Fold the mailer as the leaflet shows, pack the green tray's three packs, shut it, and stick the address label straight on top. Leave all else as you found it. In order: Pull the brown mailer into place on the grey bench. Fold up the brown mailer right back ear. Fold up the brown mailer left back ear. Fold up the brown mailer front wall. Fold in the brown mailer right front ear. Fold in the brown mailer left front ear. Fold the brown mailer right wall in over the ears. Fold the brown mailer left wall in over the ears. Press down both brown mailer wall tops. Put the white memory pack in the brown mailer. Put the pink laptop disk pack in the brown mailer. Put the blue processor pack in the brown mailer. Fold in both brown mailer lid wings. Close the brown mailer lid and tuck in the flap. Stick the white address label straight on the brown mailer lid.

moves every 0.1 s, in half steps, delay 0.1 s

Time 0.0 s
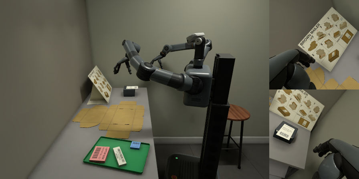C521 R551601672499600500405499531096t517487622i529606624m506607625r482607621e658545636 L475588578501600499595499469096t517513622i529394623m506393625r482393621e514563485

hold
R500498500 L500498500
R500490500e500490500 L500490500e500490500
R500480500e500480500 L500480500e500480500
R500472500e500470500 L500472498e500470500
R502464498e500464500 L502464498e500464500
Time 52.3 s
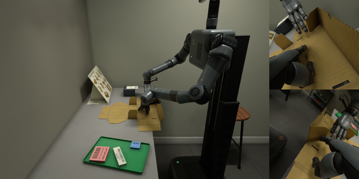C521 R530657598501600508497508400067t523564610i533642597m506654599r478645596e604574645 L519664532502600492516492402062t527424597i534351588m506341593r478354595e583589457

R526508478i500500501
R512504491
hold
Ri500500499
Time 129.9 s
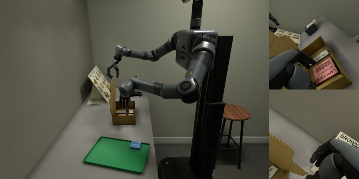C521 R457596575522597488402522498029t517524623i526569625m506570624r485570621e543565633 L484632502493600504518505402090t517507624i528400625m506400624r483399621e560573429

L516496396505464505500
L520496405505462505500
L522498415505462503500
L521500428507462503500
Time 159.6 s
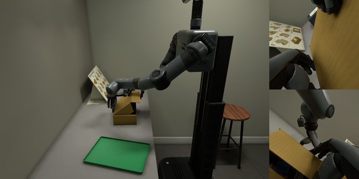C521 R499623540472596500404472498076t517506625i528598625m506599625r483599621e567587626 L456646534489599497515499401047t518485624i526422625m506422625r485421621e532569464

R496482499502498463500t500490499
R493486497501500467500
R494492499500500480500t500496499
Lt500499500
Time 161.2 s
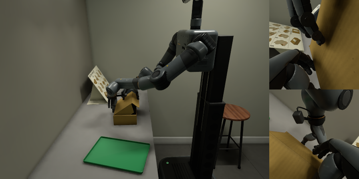C521 R488629539493600501400493499092t517490623i528598625m506599625r483599621e559587620 L457646534489599497513499401046t517485624i526422625m506422625r485421621e532569464

R471522500
Rt500509502 Li500499500
R496502501t500509502
R498500500t500509502
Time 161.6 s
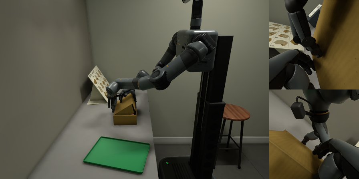C521 R484633539495600501400495499092t516490622i528598625m506599625r483599621e557587618 L457646534489599497513499401046t516485624i526422625m506422625r485421621e532569464

Rt501510502
hold
Rt501510502
hold
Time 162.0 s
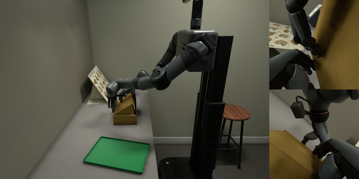C521 R484633539495600501400495499089t517493623i528598625m506599625r483599621e557587618 L457646534489599497513499401047t516485624i526421625m506422625r485421621e532569464

Rt500509502
hold
Li500501500
hold
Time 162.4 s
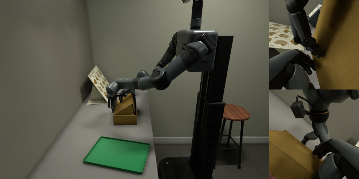C521 R484633539495600501400495499087t517495624i528598625m506599625r483599621e557587618 L457646534489599497513499401047t516485624i526421625m506422625r485421621e532569464

hold
R500508500500500508500t500506501
R504520499500502516500
R512528499499502523500
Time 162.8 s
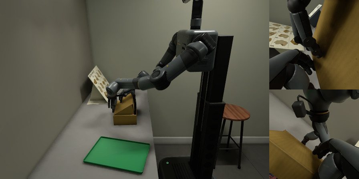C521 R484634539491600501400491499087t517495624i528598625m506599625r483599621e558587618 L457646534489599497513499401046t516485624i526422625m506422625r485421621e532569464

R515526501499500523500t501505501
R516520500499500504500
R515514501500500480500e494498499
R510514500500500463500e476496491
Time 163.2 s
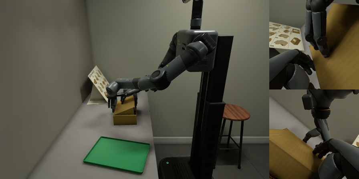C521 R487638539483599500401483500088t517496624i529600624m506602624r483599621e563589619 L457646534489599497513499401046t516485624i526422625m506422625r485421621e532569464

R504520499502500454500t500504501e469496482 Li500499500
R504518499502500463500t500503501i500497501m500495501e476498483
R502514500500500480500m500493502
Rt500498500m500492502
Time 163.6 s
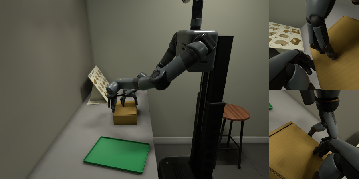C521 R488640539506600501400506500086t517499625i528599625m506604623r483599621e558588617 L457646534489599497513499401046t516485624i526422625m506422625r485421621e532569464

R506506501t500496499m500492502
Rt500497499i500498500m500494501r500499500
R505488505t500504499i499493500m500491501r501493500
R505462511t500510499i499488500m500487500r501488500
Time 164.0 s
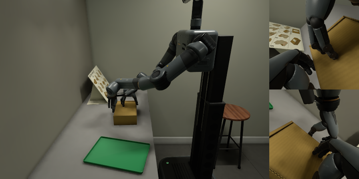C521 R488640539507600501400507500086t517496624i528597625m506601624r483599621e557588617 L457646534489599498513499401047t516485624i526422625m506422625r485421621e532569464

R506448536501500504500t500510500i499489500m500488500r501488500
R513454567503500514500t500510500i499489500m500488500r501488500
R520468592504502526500t500511500i500495500m500488500r501490500e555470582
R524480599505502532500t500507500m500499500r500496500e571460589
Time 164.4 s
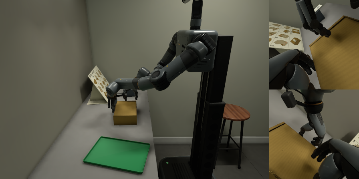C521 R490630549501600502400501500060t517508624i527583625m506585625r484584621e561586624 L457646534489599498513499401047t516485624i526421625m506422625r485421621e532569464

R527488603506500536500t500498500i500499500m500499500r500499500e582452584
R527492603506500538500t500501500i500496500m500497500r500498500e587446577
R530496600506502536500t500506500m500497500r500498500e584440568
R534498601505502534500t501520497i499490499m500494499e580432558
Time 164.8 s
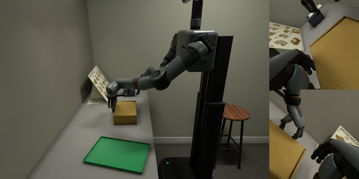C521 R494628572474596506403474501052t517511624i527580625m506581625r484580621e577576642 L457646534489599498513499401047t516485624i526422625m506422625r485421621e532569464

R534502601505502534500t500501500i500499500m500499500e572430548
R536506601505502532500t499497500e562430540
R538510598505504532500t499492501e550436530
R540512598505504532500e538442522
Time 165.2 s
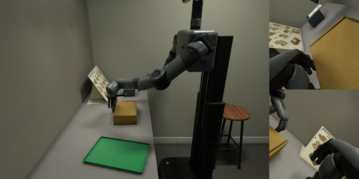C521 R501627593452587511412452501044t517517624i526577625m506578625r485579621e593561652 L457646534489599497513499401047t516485624i526422625m506422625r485421621e532569464

R540514600505504532500e528450516
R538516600504504530500e517460513
R536518599502504528500
R536520599502504528500
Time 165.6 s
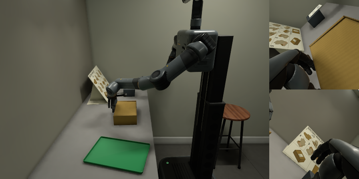C521 R509630615434574515426433501046t517516624i526578625m506579625r485579621e599550656 L457646534489599498513499401047t516485624i526422625m506422625r485421621e532569464

R533524595503504524500
R531532596503504522500 Li500501500
R521544587502506518500
R508552576503504514500
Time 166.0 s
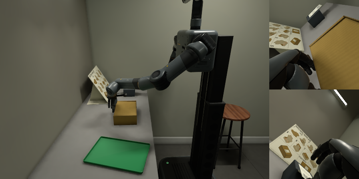C521 R516635635422560518439421501046t517516624i526578625m506579625r485579621e601549656 L457646534489599498513499401046t516485624i526422625m506422625r485421621e532569464

R486544548502502508500
R465528520501502504500
R470514503
R487504499 Li500499500
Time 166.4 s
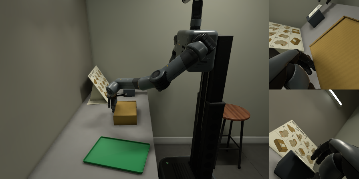C521 R512643644419555519444417501046t517516624i526578625m506579625r485579621e600559653 L457646534489599497513499401046t516485624i526422625m506422625r485421621e532569464

hold
hold
hold
R487500499t500503500i500498500m500498500r500498500 L492476500
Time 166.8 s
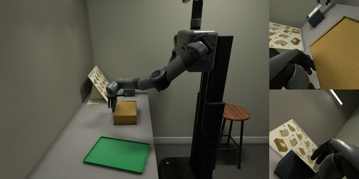C521 R511643644419556520443418501046t517516624i526578625m506579625r485579621e599559653 L457646534489599497513499401046t516485624i526422625m506422625r485421621e532569464

R477500499t500506500i500495500m500495500r500495500 L485448497
R473498500m500495500 L488422482e490468461
R475498499t500505500i499494500m500495500r500495500 L501418465500498500500
R475498497t500504500i499494500m500495500r500495500 L519436449499490496500
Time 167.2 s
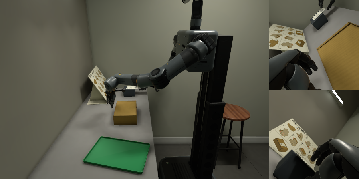C521 R507643644419556520443418501037t517521624i526574625m506574625r485575621e597560652 L455634532488599497513499401046t516485624i526422625m506422625r485421621e531566460

R475498497t500504500i499494500m500495500r500495500 L540468438500480492500
R485498499t500504500i499494500m500495500r500495500 L554490439499466488500
Rt500505500i499494500m500495500r500495500 L562504447499454484500
Rt500505500i499494500m500495500r500495500 L567510459498446482500
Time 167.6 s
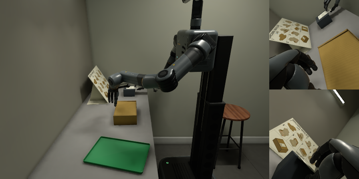C521 R502643643419556520443418501026t517525624i525566625m506568625r485569621e595562652 L464628520495600495532497405046t516485624i526422625m506422625r485421621e537564443

Rt500505500i499494500m500495500r500495500 L565510467498446482500
Rt500505500i499494500m500495500r500494500 L556510474499454484500
Rt500505500i499494500m500495500r500494500 L543508480499466488500
Rt500505500i499493500m500494500r501494500 L525506491499480494500
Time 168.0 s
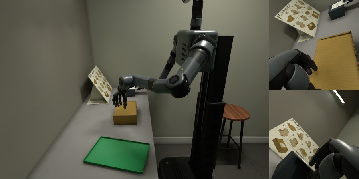C521 R503643643419556520443418501013t517531624i525559625m506562625r486562621e595562652 L477630513509599495562490422046t516485624i526422625m506422625r485421621e549568433

Rt500505500i499493500m500494500r501494500
Rt500505500i500498499m500494500r501494500
Rt500506500m500494500r501494500
Rt500504499i500495498m500499499r501494500
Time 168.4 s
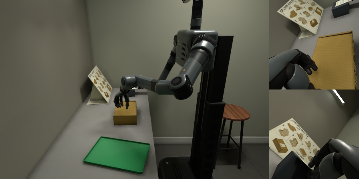C521 R503643643419556520443418501005t517534624i524556626m506555625r487555621e596561652 L479630512511599495567489426046t516485624i526422625m506422625r485421621e552569432

Rt501509497i499490498m500499499r501494499
Rm500498498
hold
hold
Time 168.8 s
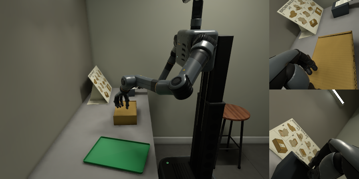C521 R503642643419555520444417501001t517536624i524554626m506554624r487549621e596561652 L480630512511599495567489426046t516485624i526422625m506422625r485421621e551569432

R498500500t501508497i499492497
R498484500t501509497i499491497
R498464500t501510497
R498446500i499491496m500499499
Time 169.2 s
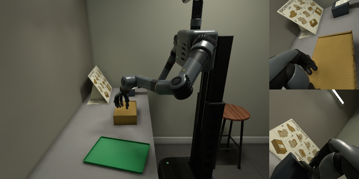C521 R502640643419556520443418501000t517538623i524552625m506553624r487549621e596560653 L479630512511599495567489426046t516485624i526422625m506422625r485421621e551569432

R502436500t501510497i499490496m500498499
R502432500t501510497m500496499
R498434500t502511496m500496498r500499500
R496444501i499490496m500495498
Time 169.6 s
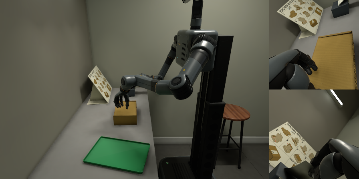C521 R502626644420556520443418501000t516540623i524551625m506554624r487548621e597549657 L479630512511599495567489426046t516485624i526422625m506422625r485421621e551569432

R496456501
R500476500m500496498r500499499
Rt502510497
hold
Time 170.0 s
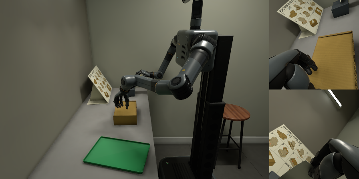C521 R502619644420556520443418501000t516540623i524551625m506554624r487547620e596540659 L479630512511599495567489426046t516485624i526422625m506422625r485421621e551569432

hold
R494496473 Lt501497500i500503500m500503500r500503500
R489494441 Lt501495500i500505500m500505500r500505500
R487492413e499532494 Lm500505500
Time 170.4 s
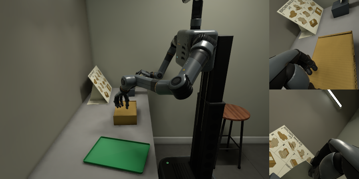C521 R501618640419556520443418501000t516539623i524551625m506554624r487547620e596540659 L479630512511599495567489426044t517484624i526423625m506423625r485423621e551569432

R486490397500498500500 Lt500495500i500505500m500505500r500505500
R484490389 Lt500499500i500501500m500501500
R483494387 Lt500494499i500503499m500502499
R483498387m500495498r500501500 Lt500499500i500502500m500501500r500501500
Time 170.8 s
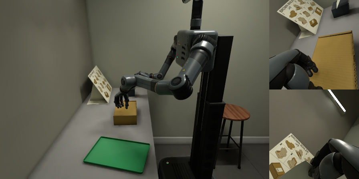C521 R498617618419556520443418501000t516539623i524551625m506554624r487547620e597550657 L479630512511599495567489426035t517479624i526428625m506428625r485428621e551569432

R484498389t502511496 Lt500496499i500503500
R482498389500498500500t502510497 Lt500491498i500506499m500503499
R483500387e481576449 Lt500498500i500501500m500501500
R483502387t502511496m500495497 Lt500503501i500498500
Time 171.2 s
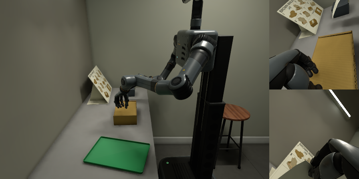C521 R494617594420556520443418501000t516539623i524551625m506553624r487548620e596568648 L479630512511599495567489426025t517472622i525432624m506430624r485429621e551569432

R484502389 Lm500499501
R484502389500498500500t502513496i499489496
R484500389t503515495i499488495m500494497
R484502389i499487495
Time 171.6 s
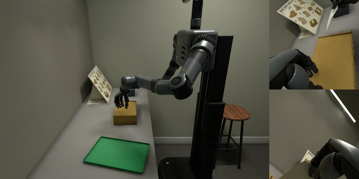C521 R490617570419556520443418500000t516539623i524551625m506553624r487548620e591584634 L479630512511599495567489426031t517477624i526429624m506429625r485429621e551569432

R484504389t503515494
R483504387498496500500e459542417
R482504391e458532419
R486504407
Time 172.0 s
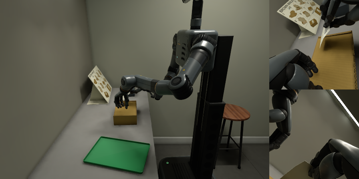C521 R486618545419556518443418500000t516539623i524550625m506553624r487548620e584595616 L479630512511599495567489426031t517477624i526429624m506429625r485429621e551569432

R490504428
R496502462
R499500488t502513496i499490496
Rt502511496i499492496m500495497
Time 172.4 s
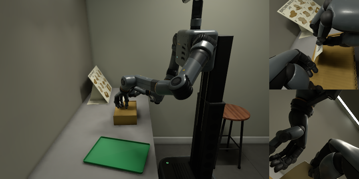C521 R484619533419556518443418500000t516539623i524549625m506553624r487548620e579598603 L479630512511599495567489426031t517477624i526429624m506429625r485429621e551569432

Rt502510497i499492497r500501500
hold
hold
R490506500496504499500
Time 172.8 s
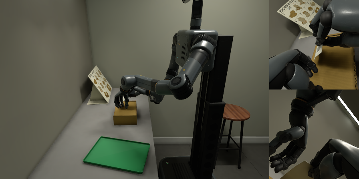C521 R484619533419556518443418500000t516539623i524550625m506552623r487548620e579598603 L479630512511599495567489426031t517477624i526429624m506429625r485429621e551569432

R481514498492508500500
R485520497494506499500
R496526499
R513528501498502500500 L494502511
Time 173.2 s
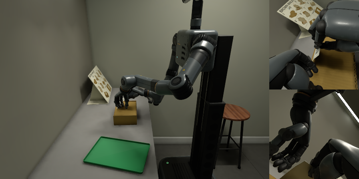C521 R482622532420557518443418505000t516539623i524550625m506552623r487549620e577599600 L479630512511599495567489426031t517477624i526429624m506429625r485429621e551569432

R527530502 L488502527
R533536501 L482504541
R531544501 L482508549
R525546501 L495514550
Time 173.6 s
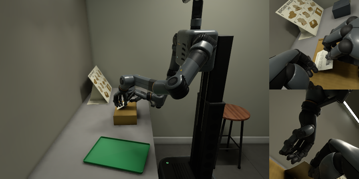C521 R487629532420557518443418506000t516539623i524550625m506552623r487549620e579599599 L477631518511599495566489426031t517477624i526429624m506429625r485429621e548570436

R520546500 L505516550500500500500
R512530499 L511520543
R506510501 L511524532
L508524517
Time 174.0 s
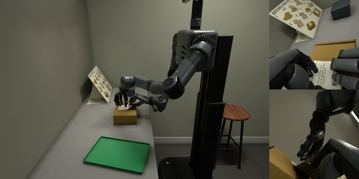C521 R491637533420557519443418506000t516538623i524550625m506552623r487549620e580600598 L478635528511599495566488426031t517477624i526429624m506429625r485429621e545574444

L504518507
R500500500 L502516500
L504516499
L504514499
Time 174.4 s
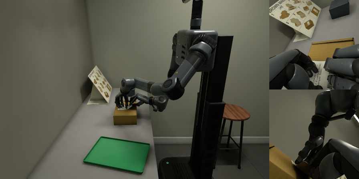C521 R491637533420557518443418506000t516538623i524550625m506552623r487549620e580600598 L478639530511599495567489426031t517477624i526429624m506429625r485429621e546576446

L504516499
Rt502513495i499490496 L506518499i500499501
Rt503515495 Lt500499500
Rt503517494i499489495m500495497 Lm500498501
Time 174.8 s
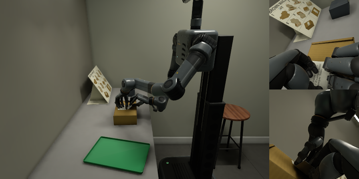C521 R491637533420557518443418506000t516538623i524549625m506552623r487549620e580599598 L478640530510599496567490426031t517478624i526431624m506431624r485429621e546576446

Li500497501m500497501
Rt502513496i499491497m500496498
R498494500t501504499i500497499m500499499 Lt500498499i500496501
R496492499t500499500i500501500m500501500r500501500 Lm500496501
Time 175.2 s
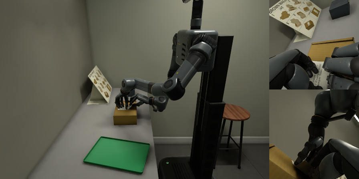C521 R491637533420557519443418506000t517538623i524550625m506552623r487549620e580600598 L478640530510599496567490426030t517478624i526431624m506431624r485429621e547576446

R496490499t500498500m500501500 Li500496501
R496492501t500498500i500502500m500502500r500503500 Lt500499500i500495501m500496502
R496492501t500499499i500503500m500503500r500503500 Lt500500501
R496492501t500496499i501507500m500506500r499508500
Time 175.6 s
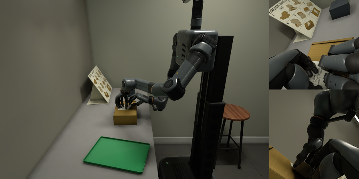C521 R490635533420557518443418506002t516534624i524551625m506554623r487551620e580599598 L478640530510599496567491426029t517476623i526431624m506430624r485429621e547576446

R504494501t500491499i502517501m500511501r499508500 Lt500501500m500496502
R513498501t501492499i501513500r499509500 Li500494502
R518500500t500495499m500506501r499509501 Lt500502500
R522498499m500502501 Lm500495502
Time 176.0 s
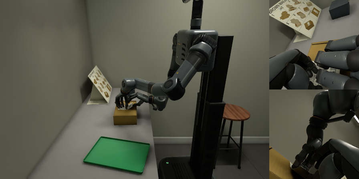C521 R490635533420557519443418506025t518523624i525565625m506564624r486561620e580599599 L478639530510599496567490426029t517477623i526431625m506430624r485429621e547576446

R529496500t499501499 Li501494501
R536496498t499502499
R545496498t498503499 Lm500495502
R545496498t498503499
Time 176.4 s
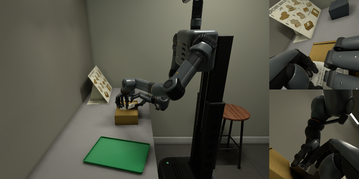C521 R496634533420557519444418506026t519523623i525566624m506565625r486566621e583599600 L479639531510599496566490426031t517478624i526431625m506430624r485429621e547576446

R532496497t497503499 Lt500499500i501493500
R516496499 Lm500494502
Li501494500
hold
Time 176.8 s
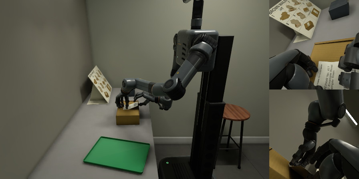C521 R501633533420557518443418506023t516526623i525566624m506565625r486566621e587599601 L479639530510599496566491426033t517477624i526426625m506429625r485429621e547576446

Rt500501500 Li500498501
Rt500501501
R496502499 Li500499501
Rt501500501
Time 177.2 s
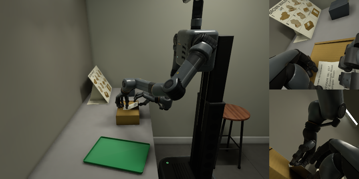C521 R501634533420557518443418506022t516527623i525566624m506565625r486566621e587599601 L479639530510599496566491426033t517477624i526427625m506429625r485429621e547576446

Li500500501
Li500501500
hold
Rt501500500
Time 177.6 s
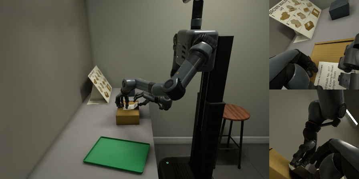C521 R501634533420557519443418506022t516526624i525566624m506565625r486566621e587599601 L479639530510599497567491426032t517477624i526427625m506429625r485429621e547576446

R496504499t501501500i500496500m500495500r500495500 L501506494i500501500
R496506499 L503484493
R496508499i500496500m500495500r500495500 L505474474i500502500
R498508498i500496500m500495500r500495500 L510480443m500501500
